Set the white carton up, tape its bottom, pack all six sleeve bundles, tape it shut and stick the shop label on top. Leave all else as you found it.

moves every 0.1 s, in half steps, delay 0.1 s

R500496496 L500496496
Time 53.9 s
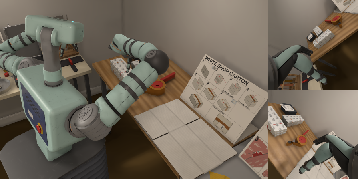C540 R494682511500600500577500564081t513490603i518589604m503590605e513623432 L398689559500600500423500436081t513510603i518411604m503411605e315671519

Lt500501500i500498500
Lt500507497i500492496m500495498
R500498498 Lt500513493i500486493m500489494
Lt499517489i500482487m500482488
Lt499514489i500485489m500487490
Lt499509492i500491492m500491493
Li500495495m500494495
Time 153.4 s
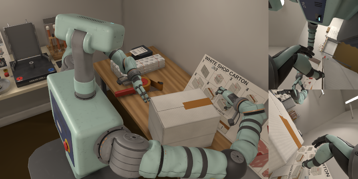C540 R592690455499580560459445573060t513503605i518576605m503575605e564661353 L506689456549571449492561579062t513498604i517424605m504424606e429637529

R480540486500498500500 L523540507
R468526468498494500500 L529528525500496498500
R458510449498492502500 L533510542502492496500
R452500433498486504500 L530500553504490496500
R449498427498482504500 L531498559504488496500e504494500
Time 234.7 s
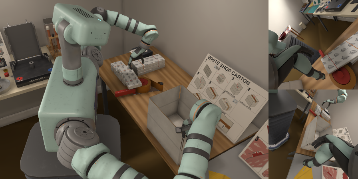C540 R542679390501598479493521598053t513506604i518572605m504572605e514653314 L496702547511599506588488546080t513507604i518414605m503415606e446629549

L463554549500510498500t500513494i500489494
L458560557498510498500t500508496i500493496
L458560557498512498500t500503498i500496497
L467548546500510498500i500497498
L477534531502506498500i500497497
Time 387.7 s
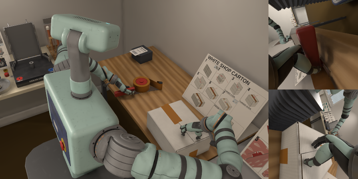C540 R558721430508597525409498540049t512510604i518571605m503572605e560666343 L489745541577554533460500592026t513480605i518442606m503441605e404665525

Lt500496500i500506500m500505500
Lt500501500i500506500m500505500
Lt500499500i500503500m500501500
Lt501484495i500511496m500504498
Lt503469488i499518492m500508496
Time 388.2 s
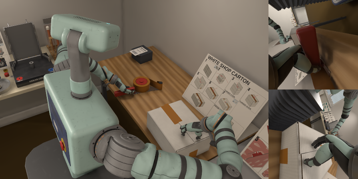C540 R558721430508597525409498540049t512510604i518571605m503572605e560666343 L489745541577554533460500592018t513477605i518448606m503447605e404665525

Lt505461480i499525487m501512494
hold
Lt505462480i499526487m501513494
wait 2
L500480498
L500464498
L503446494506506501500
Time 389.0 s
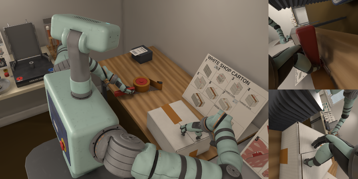C540 R558721430508597524409498540049t512510604i518571605m503572605e560666343 L489743541577554533460500592016t514476604i518448605m504448605e403663525

L509434487514512502500
L516424480523522503500m500509496
L519420476531530504500
L525424471539538507500
L530432464543544509500
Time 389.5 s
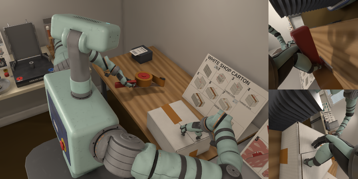C540 R558721430508597525409498540049t512510604i518571605m503572605e560666343 L492725536580552529478480596015t517476604i518448605m504449604e403646526

L534436462545548509500t499462480
L534436462547548509500
L532436464547548509500
L534436464545548509500
L534436464545546509500
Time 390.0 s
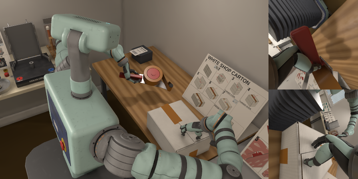C540 R558721430508597525409498540049t512510604i518571605m503572605e560666343 L501709526585551513523442578015t516476604i518448606m504449605e408636527

L534436464547546509500
L534436464547546509500t500463480m500511495
L534436462547546507500
L536436462547548507500
L536436462545548509500t505464481m500514494e557478503
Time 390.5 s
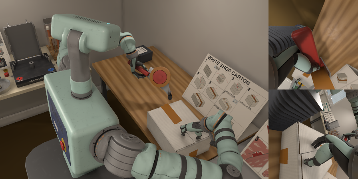C540 R558721430508597525409498540049t512510604i518571605m503572605e560666343 L509694517583555501552422535016t510475604i518448605m504446605e415632528

L536434462545546509500e562470499
L536434462547546509500t511465482i498524488m500518493
L536436460545546509500
L536434460545546509500t514465482m501518492
L536434460545546509500
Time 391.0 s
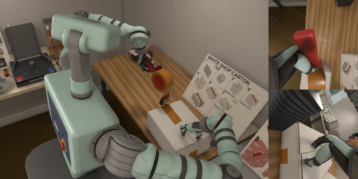C540 R558721430508597525409498540049t512510604i518571605m503572605e560666343 L519677506574566491561427468015t505474603i518449605m503444606e435622526

L534438460545546509500
L535446456543542509500t514464481
L534456450539536509500
L534472446536528512500
L532486444531520510500
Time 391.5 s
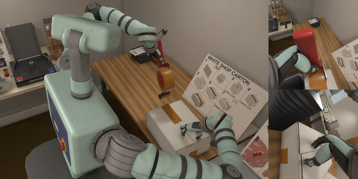C540 R558721430508597525409498540049t512510604i518571605m503572605e560666343 L527664496564576492546453425016t508475604i519449605m504444605e449612520

L529500442523510507500
L524510445517504506500t512463480i498525487m500516493
L519512454508502503500
L516512462502500502500
L511512471500500500500
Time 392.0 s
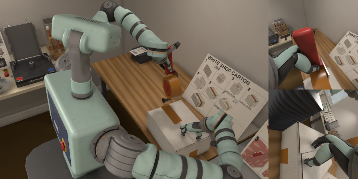C540 R558721430508597525409498540049t512511604i518572605m503572605e560666343 L535666481558582503541475412016t512476604i517448605m503447605e470607506

L508512479t509462479m501512495
L505512487
L501510492
L500510496
L498512498t504462480
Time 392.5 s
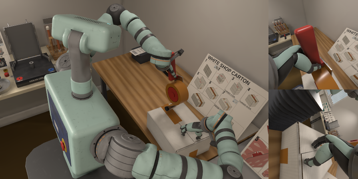C540 R558721430508597525409498540049t512511604i518572605m503572605e560666343 L537671477558582503541475412015t517476604i517448605m503449604e474609504

L498510498
L498508498
L498504498
L498500498
L498498500
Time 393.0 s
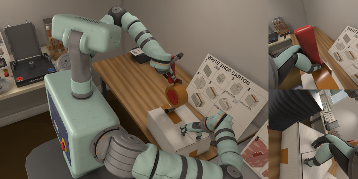C540 R558721430508597525409498540049t512511604i518572605m503572605e560666343 L537674476558582503541475412015t516476605i517448605m503449605e475611504

Lt503462479m501510496
hold
hold
L498488502
L496482504
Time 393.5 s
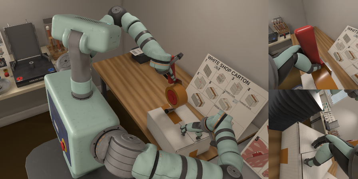C540 R558721430508597525409498540049t512511604i518572605m503572605e560666343 L537674477558582503541475412016t515476604i517448605m504448605e474610505

L494482503500500500500
L496486500
L498494500
L500502498
L500510498
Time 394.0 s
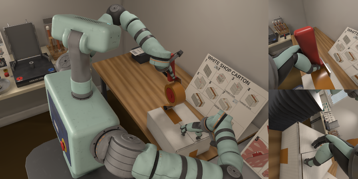C540 R558721430508597525409498540049t512511604i518572605m503572605e560666343 L536672478557582504541475412016t513476604i517448605m504447605e474610505

L498512498m500512494
L498508498
hold
L498502500
hold
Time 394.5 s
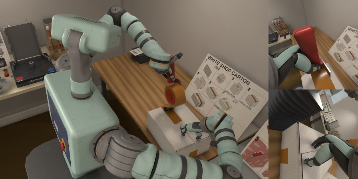C540 R558721430508597525409498540049t511510604i518572605m503572605e560666343 L536674477558582504541475412016t513476604i517448605m504448605e474610505

L500500500
L498490502
L495482505
L491480511
L488486518
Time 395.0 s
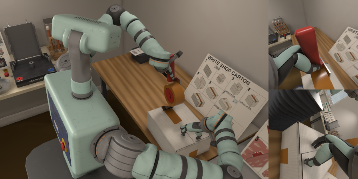C540 R558721430508597525409498540049t511511604i518572605m503572605e560666343 L535672479557582504541475412016t512476604i517448605m503447605e472609506

L486494522
L488502520
L491510513
L495512505
L498506500
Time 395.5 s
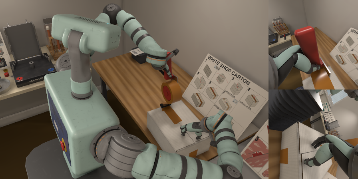C540 R558721430508597525409498540049t511510604i518572605m503572605e560666343 L533674483558582503541475412016t512476604i517448605m503447605e469610509

hold
hold
L498494502498500498500
L497490508496500498500
L492488519489500495500
L485490530481500490500
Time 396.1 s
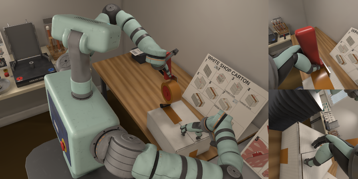C540 R558721430508597525409498540049t511511604i518572605m503572605e560666343 L533673485558581502541473413016t512476604i517448605m503447605e466611512

L475496547472500487500
L467506562464500484500
L463520577455500479500
L458532587449500476500
L457546594445500474500
